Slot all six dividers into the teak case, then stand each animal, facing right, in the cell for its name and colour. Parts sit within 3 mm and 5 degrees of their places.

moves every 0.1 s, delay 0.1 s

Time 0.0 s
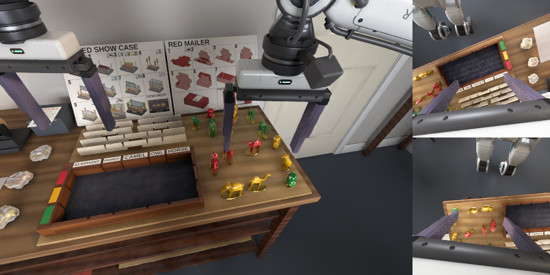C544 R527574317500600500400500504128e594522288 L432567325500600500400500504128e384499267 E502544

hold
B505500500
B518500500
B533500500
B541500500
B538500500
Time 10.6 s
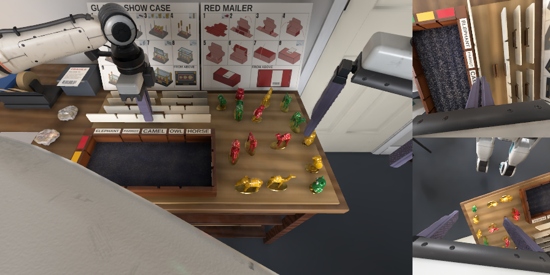C553 R562571298500600500412500547128e610518242 L455609347500600501501499600003e390544310 E527553

L503501437
L503502441
L503505455
L502508471
L501506486
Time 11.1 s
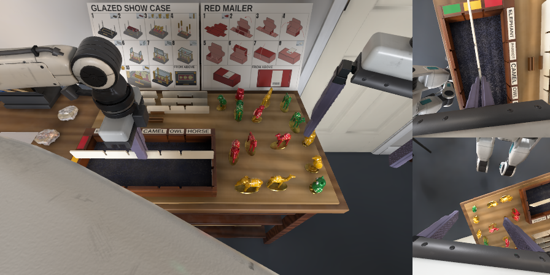C553 R562571298500600500412500547128e610518242 L457610316500600501501499600003e383541303 E527553

hold
hold
hold
L499502500
L498504501
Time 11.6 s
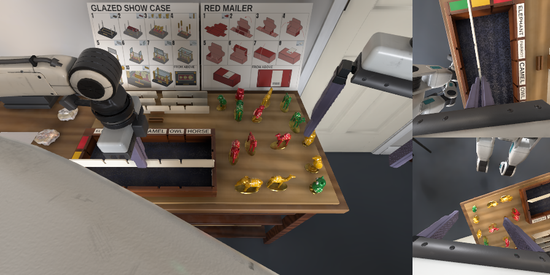C553 R562571298500600500412500547128e610518242 L457612312500600500501500600003e383541303 E527553

L499507501
L500509500
L500512499
L500515500
L500517500
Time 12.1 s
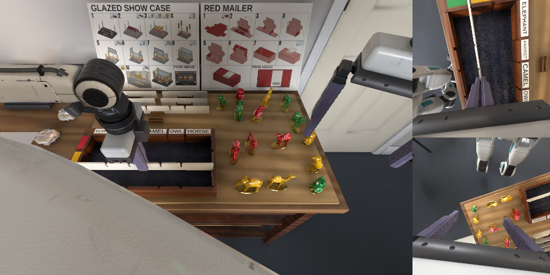C553 R562571298500600500412500547128e610518242 L456617312500600500501500600003e382542302 E527553

L500516500
L500510500
hold
hold
hold
R508500492 L500502500500500500517
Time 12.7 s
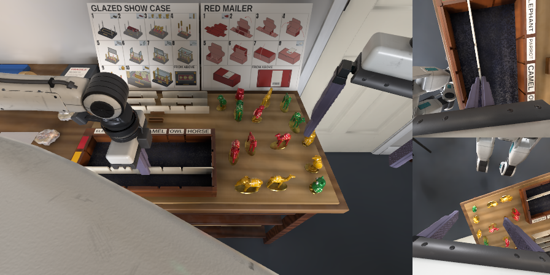C553 R562571298500600500412500547128e610518242 L456622312500600500501500600003e383544303 E527553

R518500481 L500500500
R528500471 L500491500
R535500463 L500481504
R539500459 L499480521
R540500458 L498486539
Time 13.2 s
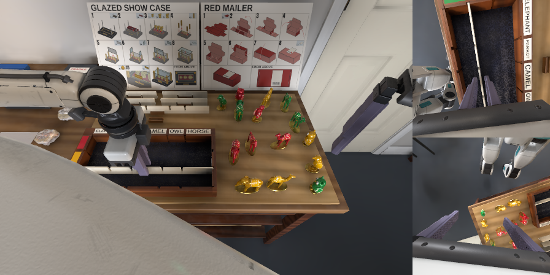C553 R573571286500600500412500547128e619521228 L456618313500600500501500600020e383543302 E527553

R540500458 L498493550
R539500457 L499497555
R540500457 L498500556
R540500458 L498500556e515504515
R539500459 L498500556
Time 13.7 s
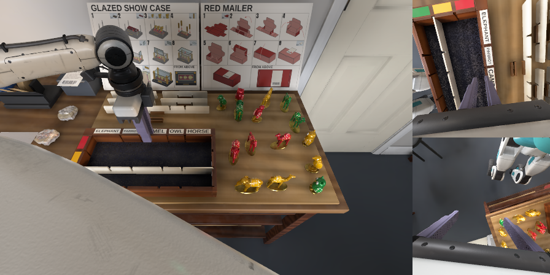C553 R595571262500600501411499547128e626526197 L456614339500600499501501600020e388545308 E527553

R536500462 L498500556
R528500471 L498502553
R518500481 L498503549
R509500491 L499505537
R503500497 L499506524
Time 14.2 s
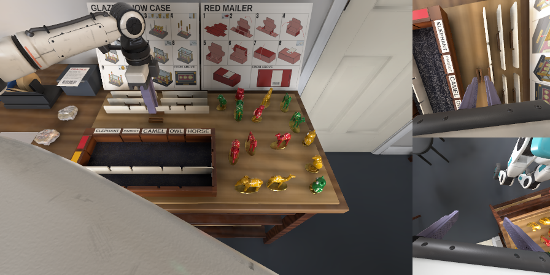C553 R611571244500600500411500546128e623530175 L455614368500600499501501600020e400548317 E527553

L500505512
L500502504501499500500
hold
hold
L500509499
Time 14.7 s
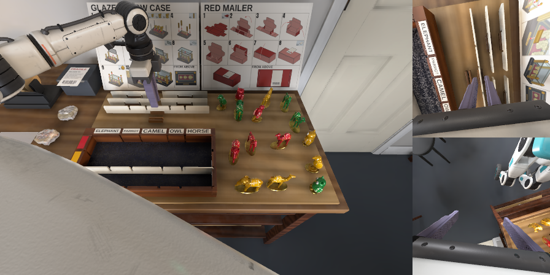C553 R612571244500600500412500547128e623530174 L455616375500600500500500600020e404549319 E527553

L500517499
L500518499
L500514500501500500480
L500508500
hold
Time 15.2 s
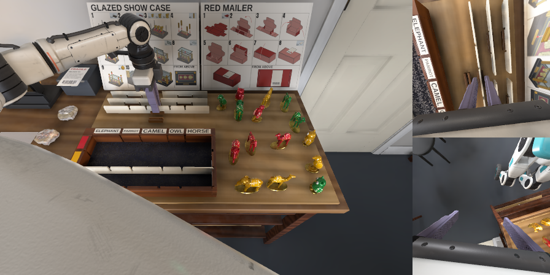C553 R612571244500600500412500547128e623530174 L454623374500600500500500600020e404551319 E527553

hold
hold
hold
L500498500
L500490500
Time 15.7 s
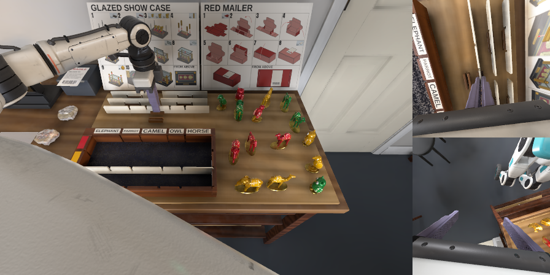C553 R612571244500600500412500547128e623530174 L454624374500600500500500600003e404551319 E527553

L500481498
L501471490
L501466479
L502476462e480487489
L502490447
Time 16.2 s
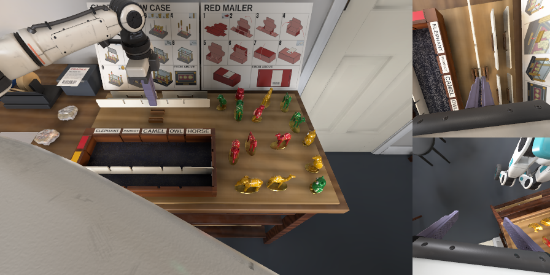C553 R612571244500600500412500547128e623530174 L455610368500600502500498600003e400548317 E527553

L502498441
L503501440
L504502441
L503502445
L502505459
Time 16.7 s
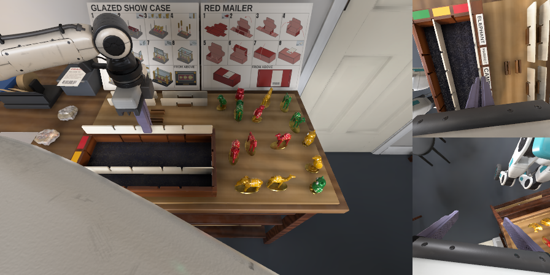C553 R612571244500600500412500547128e623530174 L456610336500600502500498600003e388543308 E527553

L502508474
L501506487
hold
L500500500499500500500
hold
